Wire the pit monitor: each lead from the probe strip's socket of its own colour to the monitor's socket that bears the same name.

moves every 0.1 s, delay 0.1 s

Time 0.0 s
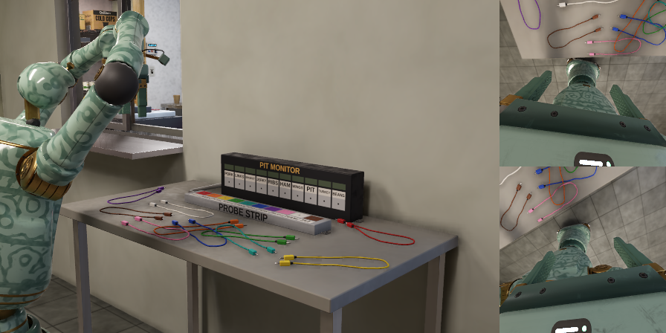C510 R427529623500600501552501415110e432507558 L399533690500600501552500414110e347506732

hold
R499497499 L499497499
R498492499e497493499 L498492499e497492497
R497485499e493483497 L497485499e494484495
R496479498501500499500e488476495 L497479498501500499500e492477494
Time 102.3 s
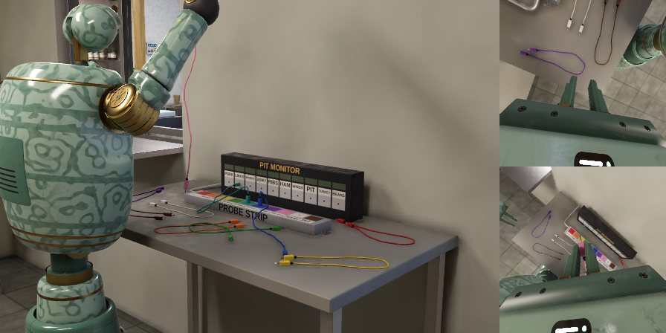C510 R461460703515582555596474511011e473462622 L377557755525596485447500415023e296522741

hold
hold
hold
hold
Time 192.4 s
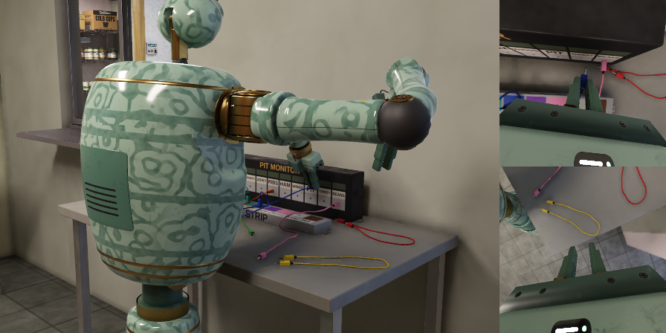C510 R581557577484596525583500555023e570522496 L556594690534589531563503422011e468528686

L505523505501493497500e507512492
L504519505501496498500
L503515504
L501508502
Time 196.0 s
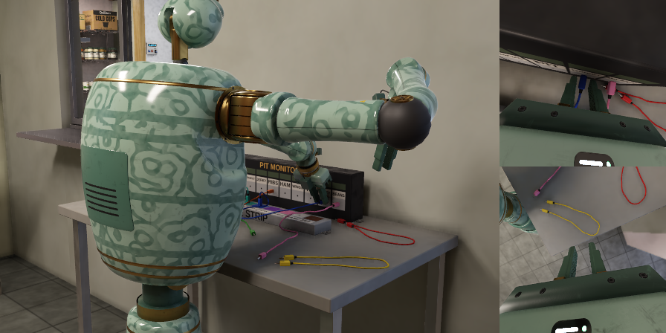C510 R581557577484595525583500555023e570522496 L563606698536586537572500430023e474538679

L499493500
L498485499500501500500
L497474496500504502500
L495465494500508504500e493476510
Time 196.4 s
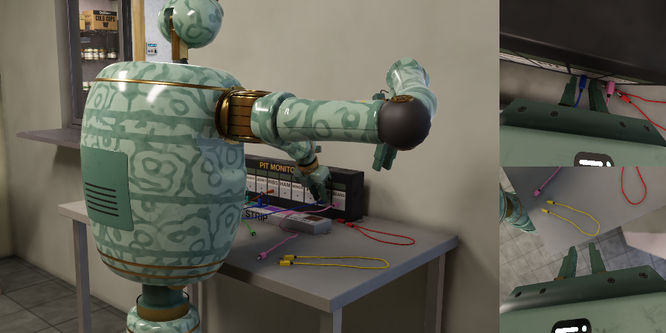C510 R581557577484595525583500555023e570522496 L563603698536586537571500430023e473536680

L494465493499512506500e493475509
L493469492498515507500
L492473491498517507500
L492477490498517507500
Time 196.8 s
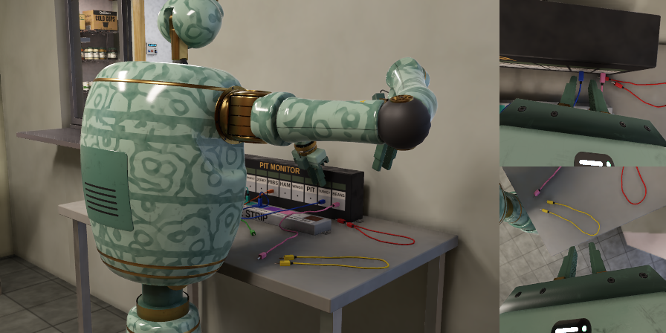C510 R581557577484595525583500555023e570522496 L560589695535589530559505419023e470526684

L489482490498517507500
L487487488498518506500
L483492487498518505500
L480498485498518505500
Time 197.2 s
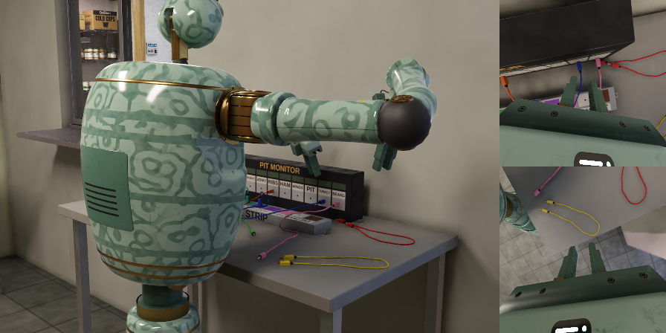C510 R581557577483595525583500555023e570522496 L556581690533593519535507407023e466522687

L478501484498518505500
L477503484498518504500
L477504483497517504500
L477504483497518503500
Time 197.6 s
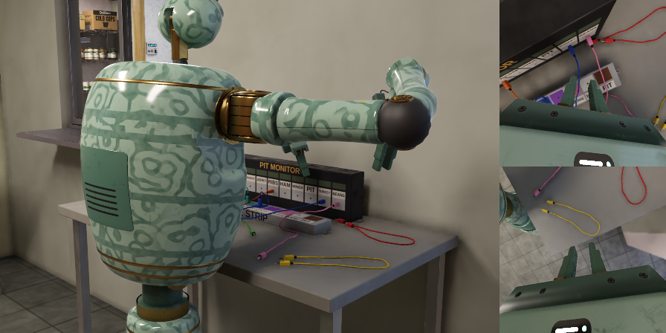C510 R581557577483595525583500555023e570522496 L545581683530595507505506400023e457523693

L477504483497518502500
L477505484497518502500
L477506484497518502500
L477506484497518501500
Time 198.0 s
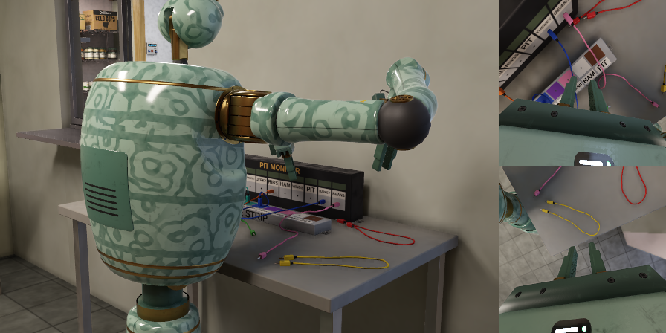C510 R581557577484595525583500555023e570522496 L537583677527596497481502402023e451525696

L477507483497518501500
L478507483497519500500
L478507484496519499500
L478508484496518499500
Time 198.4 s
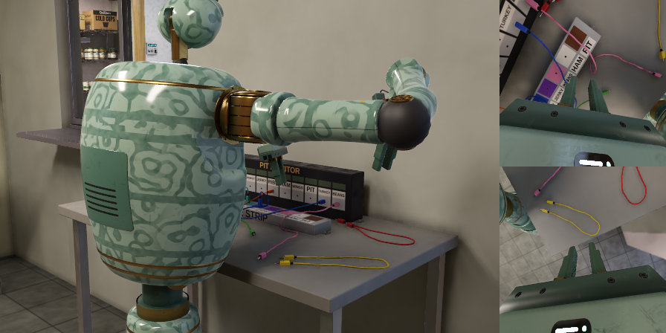C510 R581557577484595525583500555023e570522496 L526586669524596485452498412023e443530699

L478508484496518499500
L479509484496518498500
L480512486496518497500
L482514488496518497500
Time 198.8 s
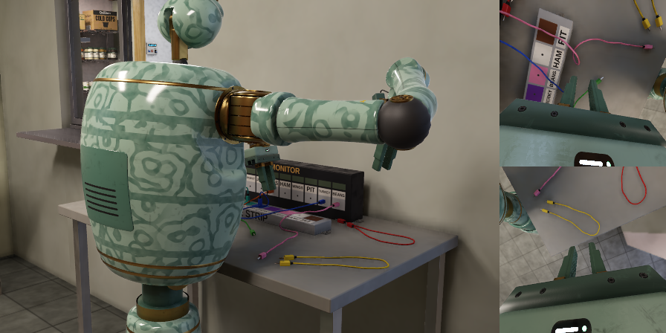C510 R581557577484595525583500555023e570522496 L517591662521594473430495429023e436536701

L485517489496517497500
L487520489496517496500e491516498
L488522491496517495500e490516498
L489523492495517495500
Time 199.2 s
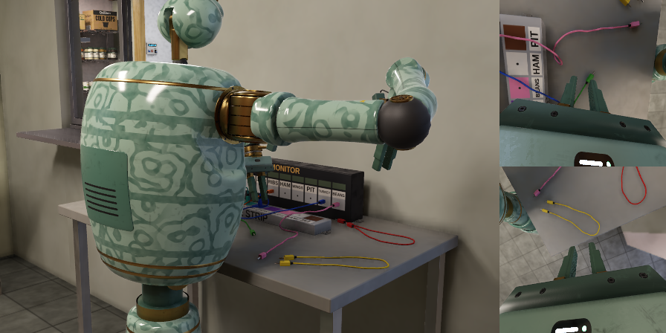C510 R581557577484595525583500555023e570522496 L511597658518592464416496447023e432541700

L490521492495516495500
L492518494496513495500
L494513496498509496500
L496508497499506498500
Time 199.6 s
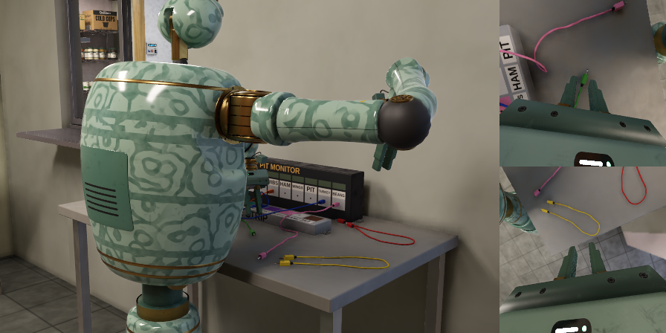C510 R581557578484595525583500555023e570522496 L507606655515588454405499468023e429549699

L498503498499503499500
hold
L500500500
hold
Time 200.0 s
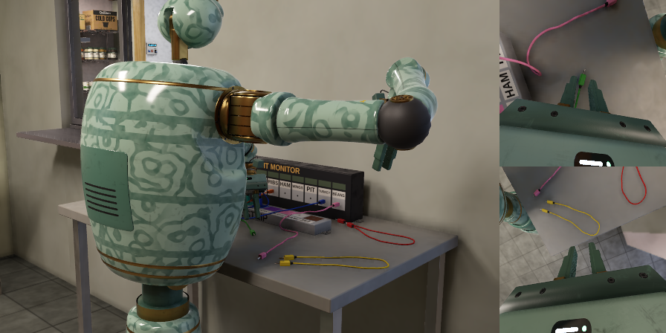C510 R581557577484595525583500555023e570522496 L506609654514586452404501473023e428551698

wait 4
L500504498500502500500
L500508496500503500500
L500513494500504500500
L500515494501505500500
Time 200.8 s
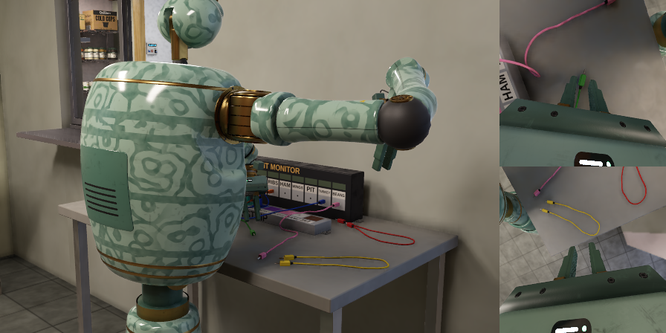C510 R581557577484595525583500555023e570522496 L506610654513586451403501475023e429552697

L499515496501504500500
L499513498
L500511500
L500509500500500500500
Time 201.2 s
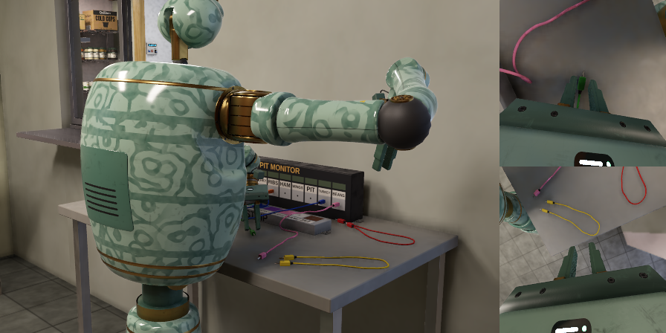C510 R581557577484595525583500555023e570522496 L506617652510587451402501480023e431556695

L500506500
L500503500
L500503500
L500503500500500500477
